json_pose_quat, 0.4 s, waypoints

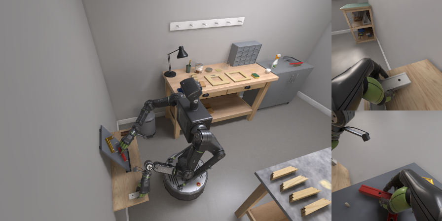R 598 24 164, 66 39 -64, 24 70 67, 7, tips 16 31 124, 17 60 126, 6 45 63, -10 43 56, -22 41 51. L 544 310 18, 53 0 -85, 0 -100 1, 18, tips 15 -24 125, 15 -71 125, 7 -43 74, -10 -40 66, -22 -39 60. Base. Camera 484 805 1227, -22 -72 -66, -96 29 0
{"right": {"position": [0.598, 0.024, 0.164], "rotation": [0.296, 0.240, 0.874, 0.302], "gripper": 0.007, "thumb": [0.016, 0.031, 0.124], "index": [0.017, 0.060, 0.126], "middle": [0.006, 0.045, 0.063], "ring": [-0.010, 0.043, 0.056], "little": [-0.022, 0.041, 0.051]}, "left": {"position": [0.544, 0.310, 0.018], "rotation": [0.003, 0.961, 0.003, 0.278], "gripper": 0.018, "thumb": [0.015, -0.024, 0.125], "index": [0.015, -0.071, 0.125], "middle": [0.007, -0.043, 0.074], "ring": [-0.010, -0.040, 0.066], "little": [-0.022, -0.039, 0.060]}, "base": [0.000, 0.000, 0.000]}

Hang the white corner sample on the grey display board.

{"right": {"position": [0.600, 0.024, 0.164], "gripper": 0.000, "thumb": [0.018, 0.046, 0.120], "index": [0.018, 0.045, 0.121], "middle": [0.006, 0.045, 0.062], "ring": [-0.011, 0.042, 0.056], "little": [-0.021, 0.041, 0.051]}, "left": {"gripper": 0.001, "thumb": [0.016, -0.039, 0.120], "index": [0.017, -0.056, 0.121], "middle": [0.007, -0.043, 0.069], "ring": [-0.010, -0.040, 0.061], "little": [-0.021, -0.039, 0.056]}}
